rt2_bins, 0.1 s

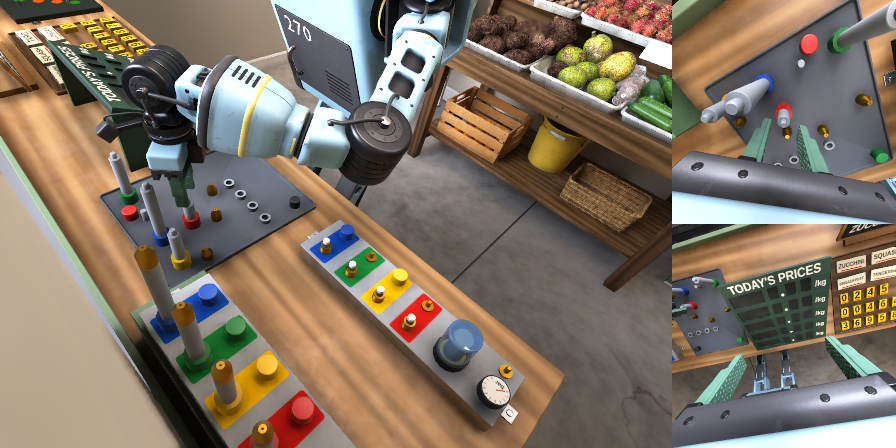R 438 -193 374, 0 0 -100, 0 -100 0, 110. L 550 176 89, 0 0 -100, -65 -76 0, 36. Base. Camera 739 676 575, -53 -43 -73, -72 68 12

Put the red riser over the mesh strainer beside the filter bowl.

0 128 128 128 128 128 128 0 128 128 123 128 128 128 171 128 128 128
